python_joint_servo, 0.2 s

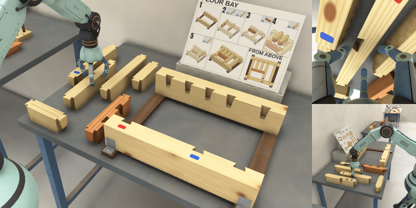R joints 14 42 83 3 47 92, 547 -143 81, 0 0 -100, -31 -95 0, 78, tips 0 -47 146, 41 23 146, -41 24 146. Torso joints 281. Base. Camera -505 -552 823, 77 10 -62, 16 -99 3
arm.servo_j([0.249, 0.739, 1.455, 0.048, 0.822, 1.611])
arm.gripper.move(0.078)
arm.move_thumb(0.000, -0.047, 0.146)
arm.move_index(0.041, 0.023, 0.146)
arm.move_middle(-0.041, 0.024, 0.146)
torso.move(0.281)
base.move(0.000, 0.000, 0.000)

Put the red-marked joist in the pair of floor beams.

arm.servo_j([0.248, 0.763, 1.455, 0.048, 0.796, 1.610])
arm.gripper.move(0.055)
arm.move_thumb(0.000, -0.035, 0.146)
arm.move_index(0.030, 0.017, 0.146)
arm.move_middle(-0.030, 0.017, 0.146)
